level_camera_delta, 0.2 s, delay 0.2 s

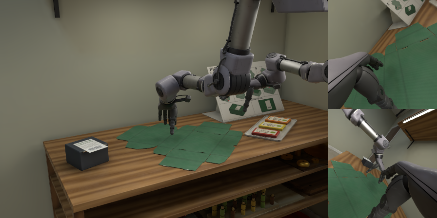R 292 368 1376, -51 86 -8, -84 -52 -14, 96, tips 15 -12 123, 26 105 124, 5 106 125, -16 106 122, -40 102 103. L 24 454 1333, 0 100 1, -4 1 -100, 96, tips 15 12 123, 26 -105 124, 5 -106 125, -16 -106 122, -40 -102 103. Base. Camera 525, -1 27 96, 100 3 0

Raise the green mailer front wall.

R500500500t500500500i500500500m500500500r500500500 L501508499
